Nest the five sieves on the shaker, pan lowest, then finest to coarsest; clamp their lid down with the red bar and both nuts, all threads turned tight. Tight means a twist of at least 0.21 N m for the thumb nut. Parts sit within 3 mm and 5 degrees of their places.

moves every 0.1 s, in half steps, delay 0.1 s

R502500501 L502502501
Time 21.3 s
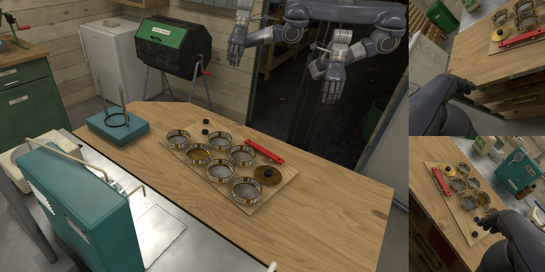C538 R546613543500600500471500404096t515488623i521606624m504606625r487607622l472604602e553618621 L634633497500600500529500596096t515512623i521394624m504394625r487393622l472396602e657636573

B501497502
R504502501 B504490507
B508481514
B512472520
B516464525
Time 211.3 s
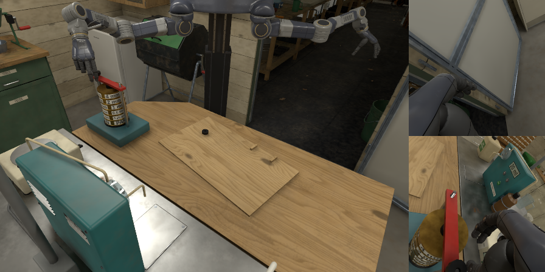C538 R392614497500600500538500407038t510523623i523576625m506577625r490540566l479539559e405597583 L741633622500600500405500530096t515512623i521394624m504394625r487393622l472396602e654593594

R512504532t503493501
R524502523t506493501
R535502510t509496501
R536500494t510499501
R531500479t509503501
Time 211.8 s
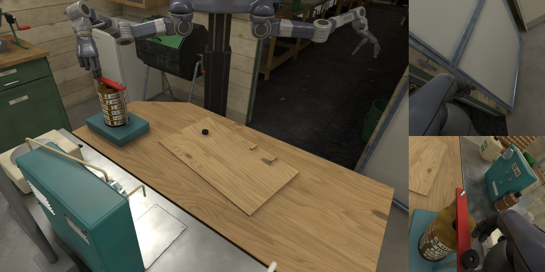C538 R396615502499600500538500407051t511511624i523576625m506577625r490540566l479539559e404601588 L741633622500600500405500530096t515512623i521394624m504394625r487393622l472396602e654593593

R522502469t507507500
R506502466t503510500
R488502468t499511499e508480477
R474502478t496510499
R467502492
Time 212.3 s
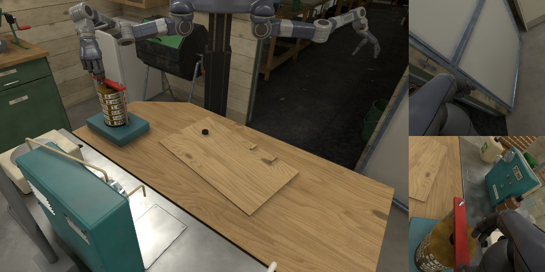C538 R398614494500600500538500407041t523521624i523576625m506577625r490540566l479539559e406598582 L742633622500600500405500530096t515512623i521394624m504394625r487393622l472396602e654593594

R466504507t492501500
R472504520t493497501
R480504531t492493501
R495504537t495489502
R511504536t499485502
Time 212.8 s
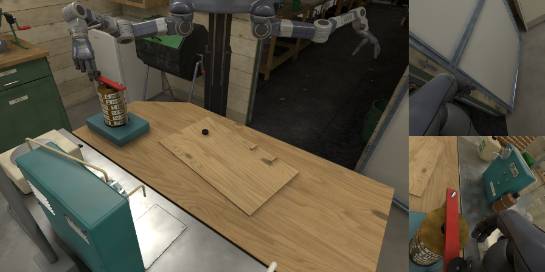C538 R392615498499600500538500407034t509528623i523576625m506577625r490540566l479539559e405598585 L741633622500600500405500530096t515512623i521394624m504394625r487393622l472396602e654593594

R524504528t504485502
R536502513t509488501
R536500496t510495501
R530500481t510500501
R519502471t508505500
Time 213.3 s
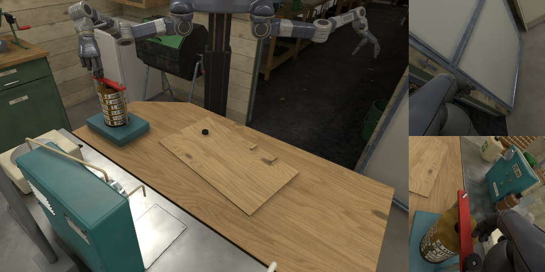C538 R399615501499600500538500407055t514506625i523576625m506577625r490540566l479539559e404601587 L741633622500600500405500530096t515512623i521394624m504394625r487393622l472396602e654593593

R506502466t505509500
R490502469t501512500
R476502477t497512500e506478483
R465504490t494511500
R460504505t491506499
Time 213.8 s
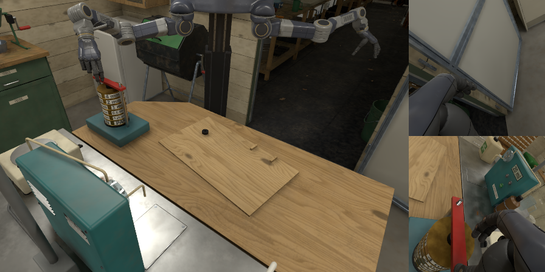C538 R398614494500600500538500407043t527519624i523576625m506577625r490540566l479539559e406597581 L742633622500600500405500530096t515512623i521394624m504394625r487393622l472396602e654594594

R467504520t490500500
R480504533t488495500
R493504538t488489501
R508504537t493483502
R521504529t499480503
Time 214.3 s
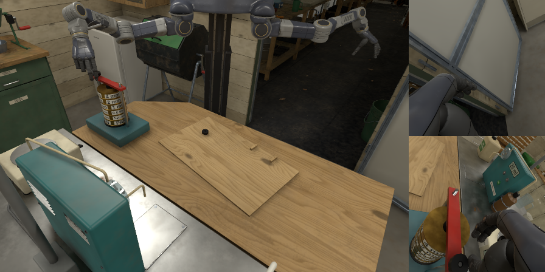C538 R392615499499600500538500407030t508531621i523576625m506577625r490540566l479539559e404599586 L741633622500600500405500530096t515512623i521394624m504394625r487393622l472396602e654593593

R533504516t504481503
R537506498t509488502
R532504482t512496501
R521502471t513502501
R506502466t511509501
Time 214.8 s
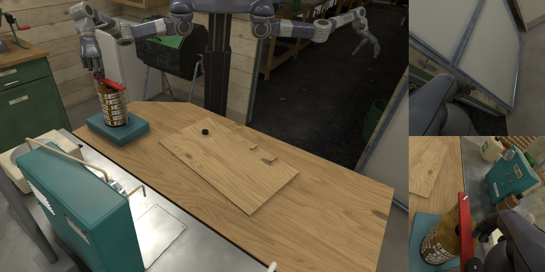C538 R399615500499600500538501407059t511502624i523576625m506577625r490540566l479539559e404601586 L741633622500600500405500530096t515512623i521394624m504394625r487393622l472396602e654594593

R491502467t506514501
R477504475t499518500
R469504487t493519500
R461506503t489514499
R464506519t486506500e493490514
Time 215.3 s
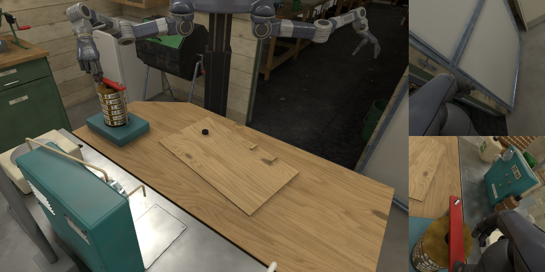C538 R396615494500600500537500407039t527522624i523576625m506577625r490540566l479539559e406598581 L742633622500600500404500530096t515512623i521394624m504394625r487393622l472396602e654594594

R476506532t489498500e489498526
R493504538t489491502e489514530
R510504538t493484503e490520533
R512504536t498480504
R503504539t503477504
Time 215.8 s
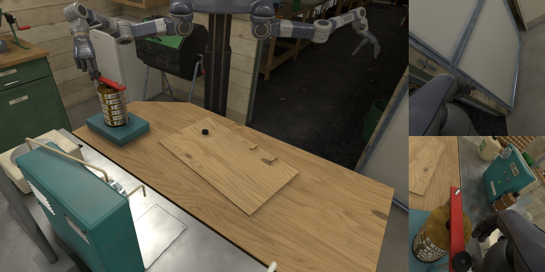C538 R393615500499600499538500407028t504534621i523576625m506577625r490540566l479539559e404599588 L741633622500600500405500530096t515512623i521394624m504394625r487393622l472396602e654593593

R497508533t507478503
R497504514t510489501
Rt506501500
Rt505506500
hold
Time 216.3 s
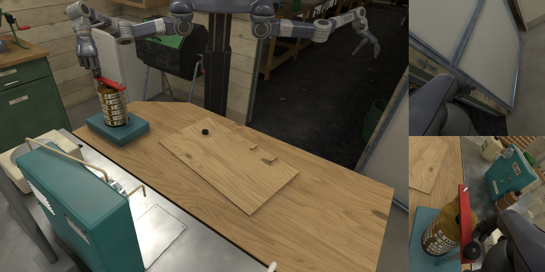C538 R393615505500600500538500407048t514513625i523576625m506577625r490540566l479539559e403601591 L741633622500600500405500530096t515512623i521394624m504394625r487393622l472396602e654593594

Rt501504500
R502502501t500502500
R520504490
R539504480
R535504472
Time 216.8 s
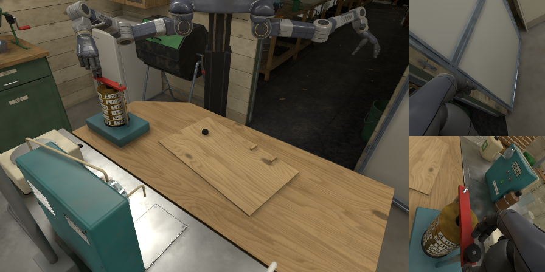C538 R396615504500600500538500407044t515517625i523576625m506577625r490540566l479539559e403602590 L741633622500600500405500530096t515512623i521394624m504394625r487393622l472396602e654593594

R522502468
R508502467t500505500
R493502466t498507499
R476502472t496507499
R464502483t492506499
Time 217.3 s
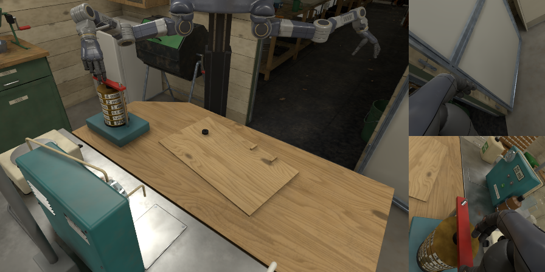C538 R400615495500600501538501407045t521516625i523576625m506577625r490540566l479539559e406600582 L742633622500600500405500530096t515512623i521394624m504394625r487393622l472396602e654593594

R460502500t491503499
R464504517t493499500
R475502529t496496500
R489500536t499494501e489506532
R506502536t501494501e487510536
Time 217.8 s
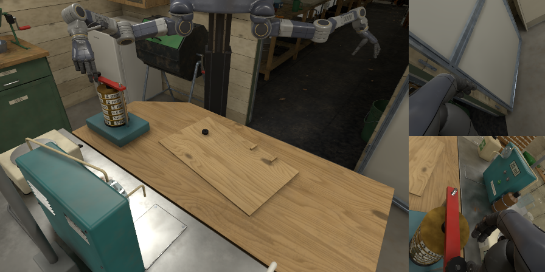C538 R392615497500600500538500407038t510523623i523576625m506577625r490540566l479539559e405599585 L741633622500600500405500530096t515512623i521394624m504394625r487393622l472396602e654593594

R518502532t504494501
R511502529t507494501
R499500525t508497501
R496500518t504500500
Rt501502500
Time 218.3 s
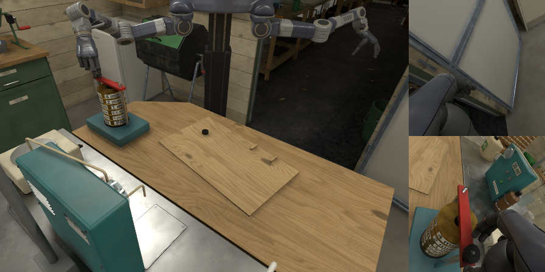C538 R393615505500600500538500407047t515515625i523576625m506577625r490540566l479539559e403601591 L742633622500600500405500530096t515512623i521394624m504394625r487393622l472396602e654593594

hold
hold
Rt500508500i500493500m501492500
Rt500512500i500489500m501488500
Rt500512500i500489500m500488500
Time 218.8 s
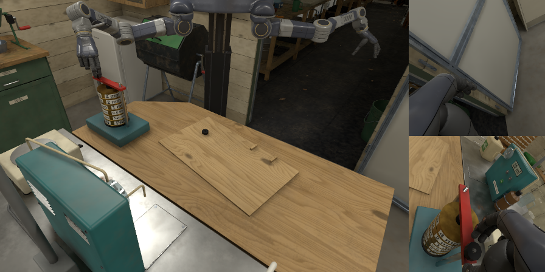C538 R393615505500600500538500407033t515522625i523570625m507571626r490540566l479539559e403601591 L742633622500600500405500530096t515512623i521394624m504394625r487393622l472396602e654593594

Rt500511500i500490500
Rt500500499i500501500m500499499
Rt501513496i499495498m500493497r500500499l500500499
Rt503527490i498489496m499486494r500500497l500500497
Rt504536484i498483494m499482492
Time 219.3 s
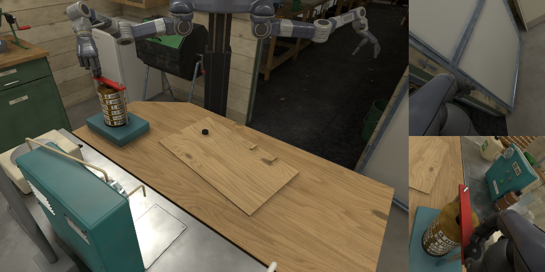C538 R393616506500600500538500407022t515528624i523565625m506565625r490540564l479540557e403602591 L741633622500600500405500530096t515512623i521394624m504394625r487393622l472396602e654593594

R498502499498508499500r500500497
R498502499498522499500t504535485i498482494m500482492r500500497l501501498
R498502499500534500500l501501498
R498502499500536500500m499481492r500500497l500501498
R496502499500536500500i496484495r500500497l500500498e495500520
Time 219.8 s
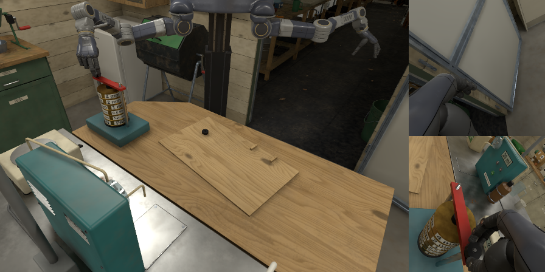C538 R393616505500600500518500402020t513529624i525563625m507565625r491540561l479541555e402604594 L742633622500600500405500530096t515512623i521394624m504394625r487393622l472396602e654593594

R496502499500536500500t507533486i496486495m498482492l500500498
R496502499500536500500t508532487m498483493r500501497l500500498
R494502500500538500500t508530488i497487495m499484493l500501498
R494502500500538500500t508529488
R494502500500536500500t507529489m500485494r499501499
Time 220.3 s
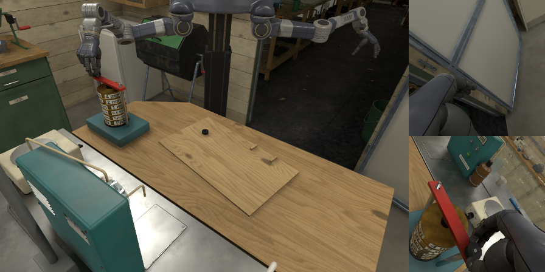C538 R393616505500600500484500401021t513528624i524564625m507565625r491541557l479541552e402603598 L742633622500600500405500530096t515512623i521394624m504394625r487393622l472396602e654594594

R494502500500536500500t508529489i498487496e498488506
R493502502500538500500t509530489r499501499
R493502502499538502500t511530489r500502499
R493502502499538502500
R493502502500538500500
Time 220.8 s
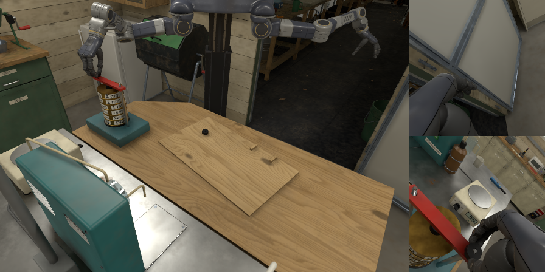C538 R393616505500600500453500412021t510528624i524563625m508565626r490543556l478542551e401601598 L742633622500600500405500530096t515512623i521394624m504394625r487393622l472396602e654593594

R493502502500538500500t513529490i497489496
R492502504500538500500e501480485
R492502504500540500500t516528490m498485494
R490502505502532501500i498491497
Rt511527490
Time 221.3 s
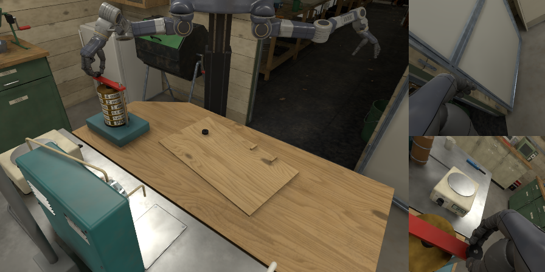C538 R393616505500600500428500431020t514528624i523561624m508566626r490543556l478542551e402598594 L742633622500600500405500530096t515512623i521394624m504394625r487393622l472396602e654594594

R489502507500508500500t511528489m497484493
hold
hold
R489502507500518500500
R488502509500532500500t511529489i498491497
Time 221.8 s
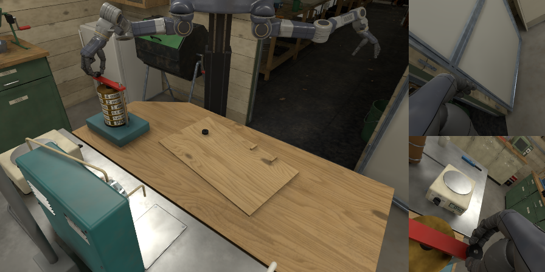C538 R393616504500600499424499435020t515528624i523561624m506566626r490543556l478542551e402598593 L742633622500600500405500530096t515512623i521394624m504394625r487393622l472396602e654593594

R488502509502526501500t511530488
Rm500483492
hold
hold
Rt506516496i499495499m499491497
Rt499500500i500499500m499500500
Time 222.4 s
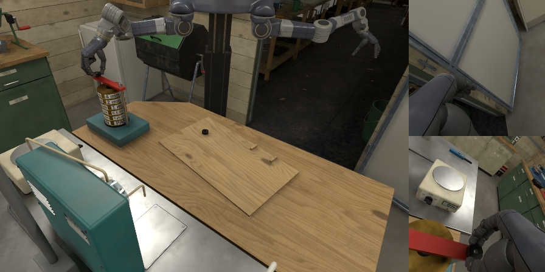C538 R393616505500600499418500442021t515528624i524561625m507566626r490543556l478542551e403597592 L742633622500600500405500530096t515512623i521394624m504394625r487393622l472396602e654594594

Rt500499500i500501500m499501500
Rt500498500i500503500m499503500
Rt500498500i499504500m499504500
Rt500494499i500508500m500508500r500499502l500499502
Rt500490499i500513500m500508500r500496503l500499504
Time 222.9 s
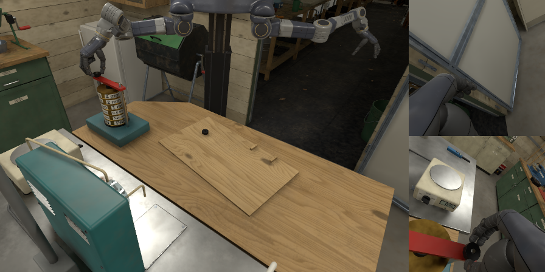C538 R392616506500600500417500444034t515522624i524569625m506572626r490542557l478541552e402597592 L741633622500600500405500530096t515512623i521394624m504394625r487393622l472396602e654594593

Rt500492499i500510500r500499505l500499503
Rt500496500i500505500r500499503l501499505
Rt500500501r500501505
R502492501r500499505l501499504
R502476501t500501500r500499505
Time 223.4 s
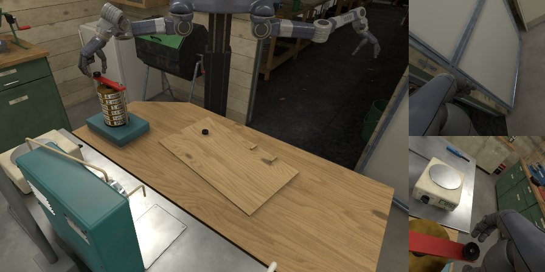C538 R392615505500600500417500444045t515516625i524576625m506577626r490541563l479539558e402596591 L741633622500600500405500530096t515512623i521394624m504394625r487393622l472396602e654594594

R513464498500496500500t500501500r500500502
R536460494500490500500r500500501l500500501e504472489 Le501500498
R561472490500486500500e505476485
R582492491500482500500e505492485
R593510491501478498500
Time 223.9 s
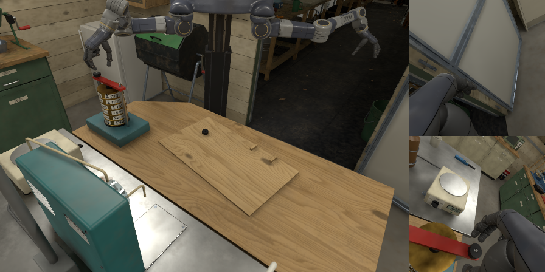C538 R405607503499600500423499436044t515517624i524576625m506577626r490540566l479539560e404591588 L742633622500600500405500530096t515512623i521394624m504394625r487393622l472396602e654594594

R595522490501478498500
R595532490500478500500
R595540490500478500500e509520474 Le501500498
R592544486501480498500e512516472
R588546485501480498500
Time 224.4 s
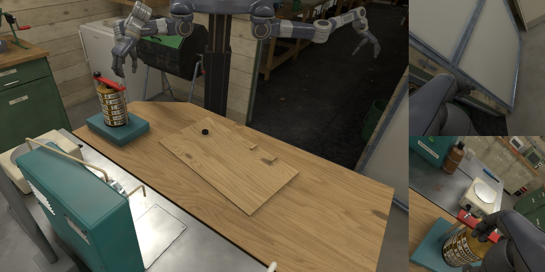C538 R431616500500600500438500421044t515517624i524576625m506577626r490540566l479539560e407596580 L742633622500600500405500530096t515512623i521394624m504394625r487393622l472396602e654594594

R588548485500478500500
R589548483500478500500
R587548482498480499500e524520462
R587550482499480497500e523518466
R586550484500480500500e529520461
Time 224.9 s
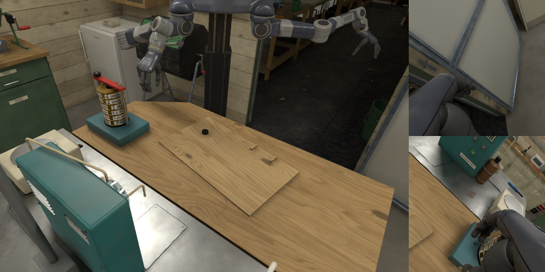C538 R456629495500600500455500410044t515517624i524576625m506577626r490540566l479539560e413602570 L742633622500600500405500530096t515512623i521394624m504394625r487393622l472396602e654594594

R586550484500480500500e534520459
R587550482500478500500e536520460
R587550482501478498500e537524462
R586548484498480499500e541520462
R585550484498480499500e543520464
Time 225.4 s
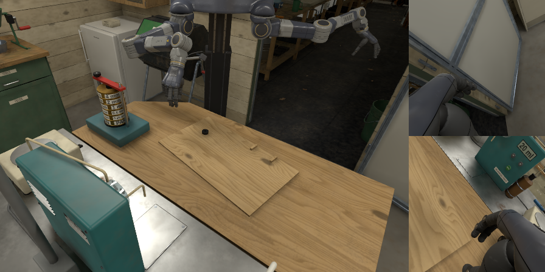C538 R483644490500600500476500403044t515517624i524576625m506577626r490540566l479539560e423608559 L742633622500600500405500530096t515512623i521394624m504394625r487393622l472396602e654594594

R585552484500480500500e544520465
R583554483500480500500e548524468
R578558485499482497500e546524474
R566562488499484497500
R548558492498488499500
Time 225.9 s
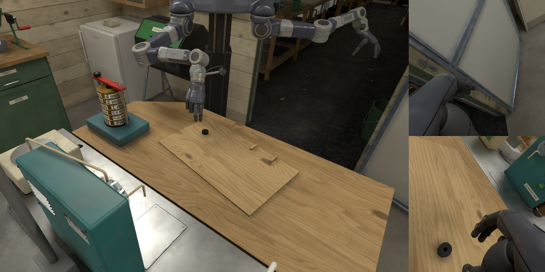C538 R503658485500600500492500400044t515517624i524576625m506577626r490540566l479539560e436614550 L742633622500600500405500530096t515512623i521394624m504394625r487393622l472396602e654594594

R524550498
R506534500500498500500
hold
hold
hold
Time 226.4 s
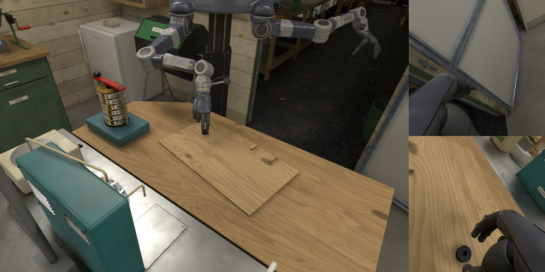C538 R507665485500600500495500400044t515517624i524576625m506577626r490540566l479539560e439618550 L742633622500600500405500530096t515512623i521394624m504394625r487393622l472396602e654594594

hold
R499520502498500499500
R499536504e500514506
R499542504e500514506
R497538501e502514505
R499522502
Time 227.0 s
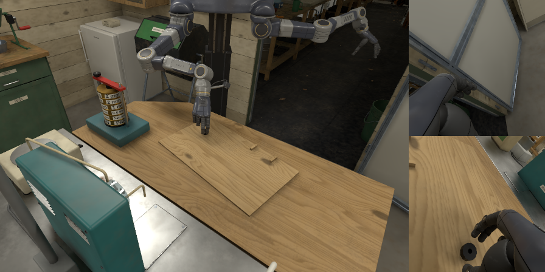C538 R507673485500600500495500400044t515517624i524576625m506577626r490540566l479539560e439621551 L742633622500600500405500530096t515512623i521394624m504394625r487393622l472396602e654594594

hold
R499502502
hold
Rt500504500i500496500m500495499
Rt500505500m500494499
Rt500505500i500496500
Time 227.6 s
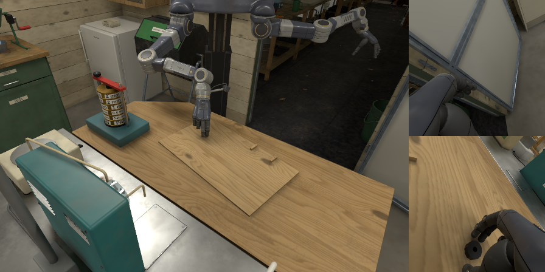C538 R507674485500600500495500400041t515519625i524574625m506575625r490540566l479539560e439622552 L742633622500600500405500530096t515512623i521394624m504394625r487393622l472396602e654594594

Rt500505500i500496500m500495500
Rt500504500i500496500m500496500
Rt500504500i500496500m500496500
Rt500505500i500496500m500495500
Rt500505500i500496500
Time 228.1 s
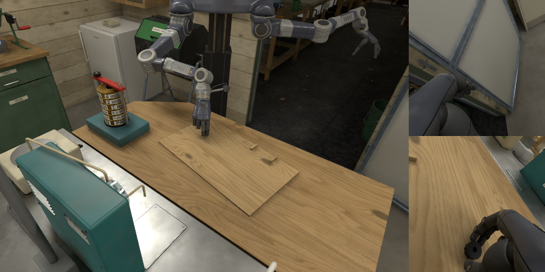C538 R507674485500600500495500400028t515525625i524568625m506567625r490540566l479539560e439622552 L742633622500600500405500530096t515512623i521394624m504394625r487393622l472396602e654594594

Rt500501500i500496500m500501500
Ri500496500m500501500
Rt501509498i499498500m500496499
Rt502522493i498492497m500489496r500500498l500500498
Rt502524493i498492497r500500497l501500497
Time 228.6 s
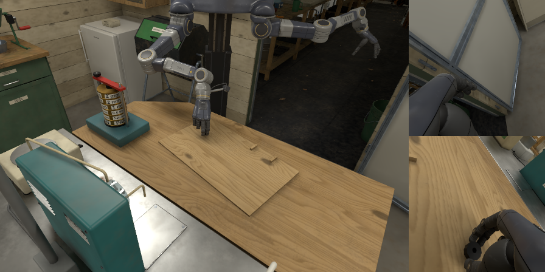C538 R507674485500600500495500400024t515527625i524565626m506566625r490540566l479539560e439622552 L742633622500600500405500530096t515512623i521394624m504394625r487393622l472396602e654594594

Rt502524492i499489496m499488495
R499500502t502524491r500500497l501501497
R499494502r500500497
R497486501i498489496m500488495l500500498
R495472502t503524492i497488496m500487495r500500497l500500498
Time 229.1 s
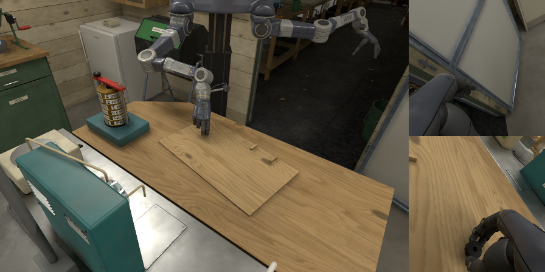C538 R507673485500600500495500400021t515530624i525565625m506566625r491540561l479540555e439621551 L742633622500600500405500530096t515512623i521394624m504394625r487393622l472396602e654594594

R487456502500498500500
R466440500500492500500t503525491i498487496m500486495r500501497l500501498e468468507
R444428501500486500500t503526490l500501498e448460520
R428426500500484500500t503527490m500486494e440464532
R417430500500482500500t503528490i498486496r499501499l500501498e439468540
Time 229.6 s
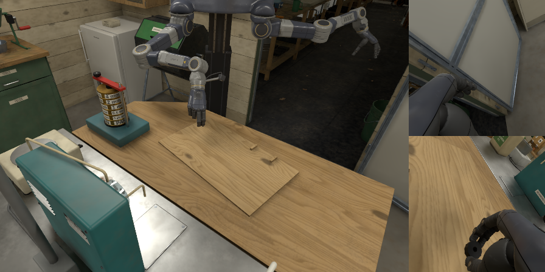C538 R498657485500600499502499400021t515529624i524565625m506565625r491541558l479541552e429613555 L742633622500600500405500530096t515512623i521394624m504394625r487393622l472396602e654594594

R415432499500480500500t503529488i497485495m499485493r499501499e441470545
R413434499500480500500t503530488e451468542
R413434499502480501500t503531487m499484493r500501499
R413436501502478501500
R411436500500478500500t504532487i498484495r500502499
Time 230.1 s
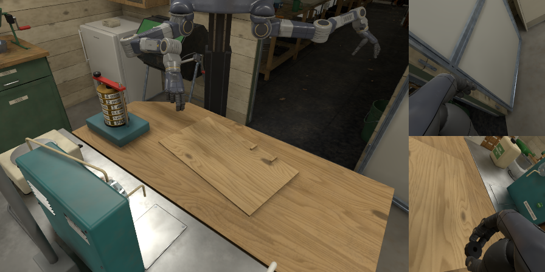C538 R474638484500600500521500402021t515530624i524565625m505565625r490542556l478542551e416605567 L742633622500600500405500530096t515512623i521394624m504394625r487393622l472396602e654594594

R411436500500480500500
R413438501500480500500t504532486i497483494m500483493e481474523
R413436499500480500500e485468518
R411436498500480500500
R411438500500478500500
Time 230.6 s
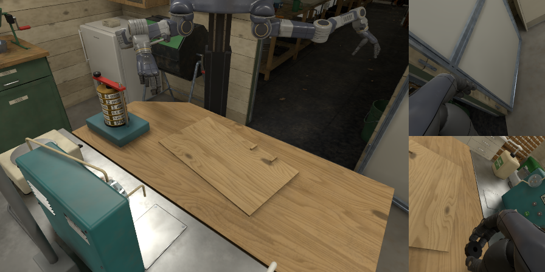C538 R448618483501600500542500409020t515530624i523565625m504565625r490543556l478542551e411598573 L742633622500600500405500530096t515512623i521394624m504394625r487393622l472396602e654594594

R411440500500478500500
R413444501499480502500
R421458501499482502500
R432474499499484502500e510468489
R455500501500488500500e505480491
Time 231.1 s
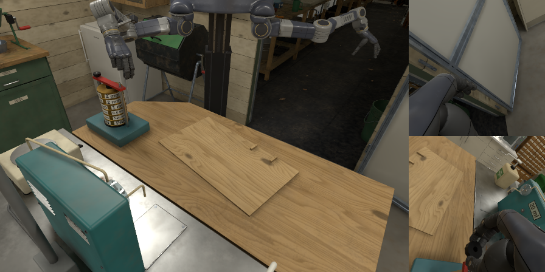C538 R425605483501600499558499418020t515530624i523565625m504565625r490543556l478542551e413589570 L742633622500600500405500530096t515512623i521394624m504394625r487393622l472396602e654594594

R474518501502494501500
R489516500
R497508501499500502500
hold
hold
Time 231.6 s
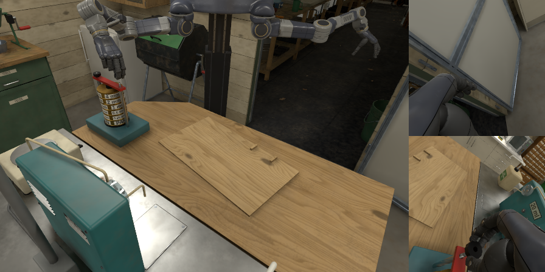C538 R422607483500600500560500420020t515530624i523565625m504565625r490543556l478542551e413589570 L742633622500600500405500530096t515512623i521394624m504394625r487393622l472396602e654594594

R497504503
R495508502t503532487
R497514503
R499520504
R499522502
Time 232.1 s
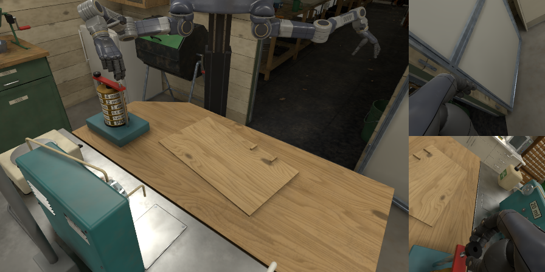C538 R422609483500600500560500420020t514530624i523565625m504565625r490543556l478542551e412591570 L742633622500600500405500530096t515512623i521394624m504394625r487393622l472396602e654594594

R499520502
R499520502
R499520502
R499514502
hold
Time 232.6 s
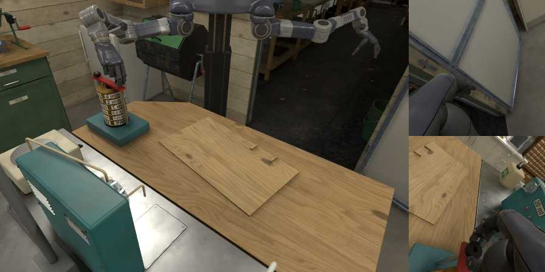C538 R422614483500600500560500420020t514530624i523565625m504565625r490543556l478542551e412595571 L742633622500600500405500530096t515512623i521394624m504394625r487393622l472396602e654594594

hold
hold
Rt501517495i499491498m501491497
Rt501500500i500499500m500499500
Rt500499500i500502500m500501500
Rt500498500i500503500m499503500
